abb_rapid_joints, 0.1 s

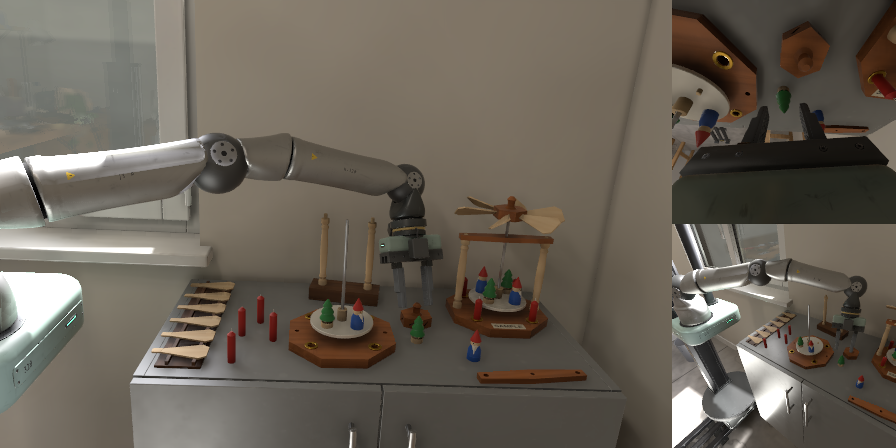R joints -32 77 -31 30 7 79 97, 729 223 74, 10 -39 -91, 97 26 0, 42. Torso joints 524. Camera 521 -693 492, 5 96 -29, 100 -4 5
MoveAbsJ [-32.4,77.3,-31.1,29.6,6.6,79.3,97.3], vmax, fine, tool0;
g_MoveTo 42.2;
Set_torso [523.6];

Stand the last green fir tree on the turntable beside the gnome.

MoveAbsJ [-32.0,78.4,-31.0,30.6,6.7,77.2,97.2], vmax, fine, tool0;
